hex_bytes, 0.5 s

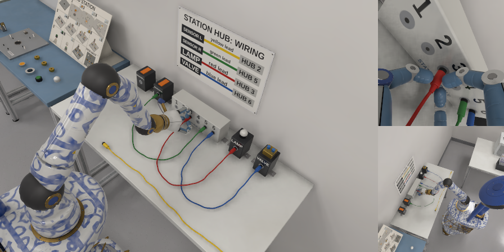R 50 921 899, 63 46 62, 77 -44 -46, 18, tips 0 -21 132, 10 5 129, -17 8 133. Base. Camera 970, 4 73 68, 100 -6 0

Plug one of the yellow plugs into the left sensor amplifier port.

84082976B800800800DAD80080080082581D81E800800800800800800
